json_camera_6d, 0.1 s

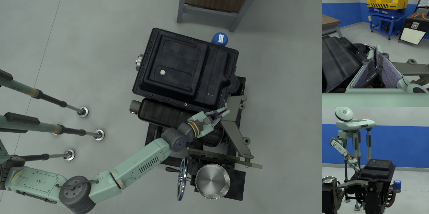R 252 20 876, 83 -40 39, 48 86 -15, 4. Camera 1885, 0 -17 -99
{"arm": {"position": [0.252, 0.020, 0.876], "rotation": [0.279, -0.313, -0.908, 0.484, 0.862, -0.148], "gripper": 0.004}}

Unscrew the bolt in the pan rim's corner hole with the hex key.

{"arm": {"position": [0.253, 0.020, 0.876], "rotation": [0.270, -0.330, -0.904, 0.539, 0.830, -0.142], "gripper": 0.000}}
